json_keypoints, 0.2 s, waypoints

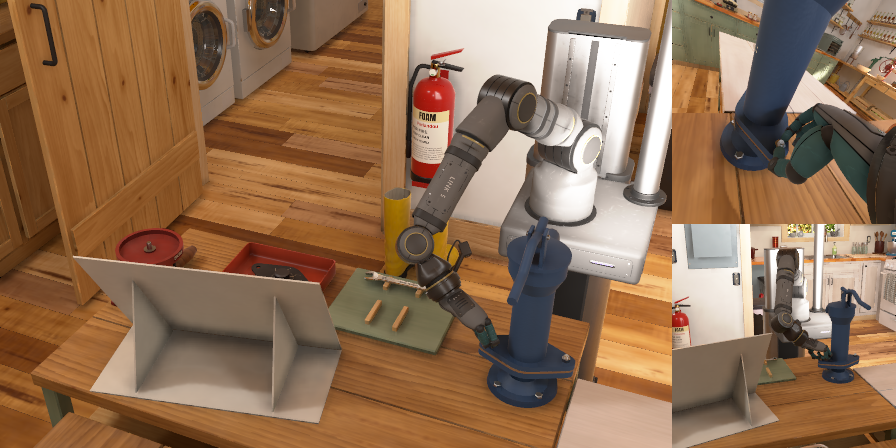R 508 -32 75, -23 35 -91, 69 72 10, 4, tips 15 26 90, 15 49 90, 6 37 57. Base. Camera 1646 207 1035, -77 -36 -53, -41 91 -2
{"arm": {"points": [535.7, -73.8, 183.8, 499.6, -40.2, 73.7, 516.1, -23.0, 76.1], "thumb": [14.7, 26.3, 89.7], "index": [15.4, 48.7, 90.2], "middle": [5.8, 37.0, 57.2]}, "base": [0.0, 0.0, 0.000]}

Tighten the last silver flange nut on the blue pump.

{"arm": {"points": [512.0, -77.5, 184.8, 496.3, -35.4, 73.0, 515.7, -30.4, 74.0], "thumb": [15.7, 32.3, 87.7], "index": [16.4, 45.7, 89.2], "middle": [5.8, 37.0, 57.0]}}
